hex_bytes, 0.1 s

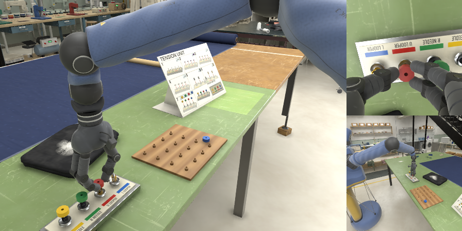R -204 491 624, 0 100 0, -67 0 -74, 16, tips 0 -20 176, 15 19 177, -15 19 178. Base. Camera 1422, 0 43 90, 100 0 0

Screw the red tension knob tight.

8077FF80680380BA76FCD800800800800800800800800800800800800
